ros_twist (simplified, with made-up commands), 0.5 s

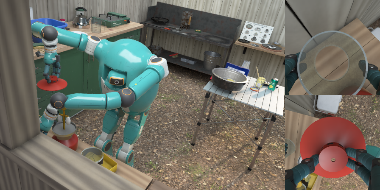R 444 -183 322, -1 -1 -100, -95 -30 1, 45, tips 0 -31 145, 12 31 146, -12 31 146. L 685 -46 130, 37 -31 -88, -64 -77 0, 97, tips 0 57 146, 12 -56 147, -12 -56 147. Base. Camera 1249 728 912, -79 -38 -48, -49 86 13

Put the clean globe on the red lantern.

right_twist: {linear: {x: 0.000, y: 0.000, z: 0.000}, angular: {x: 0.00, y: 0.00, z: 0.00}}
right_gripper: {position: 0.030}
right_thumb: {thumb_x: 0.000, thumb_y: 0.000, thumb_z: 0.000}
right_index: {index_x: 0.000, index_y: 0.000, index_z: 0.000}
right_middle: {middle_x: 0.000, middle_y: 0.000, middle_z: 0.000}
left_twist: {linear: {x: -0.002, y: 0.001, z: 0.039}, angular: {x: 0.00, y: 0.00, z: 0.00}}
left_gripper: {position: 0.082}
left_thumb: {thumb_x: 0.000, thumb_y: 0.000, thumb_z: 0.000}
left_index: {index_x: 0.000, index_y: 0.000, index_z: 0.000}
left_middle: {middle_x: 0.000, middle_y: 0.000, middle_z: 0.000}
cmd_vel: {linear: {x: 0.000, y: 0.000}, angular: {z: 0.000}}
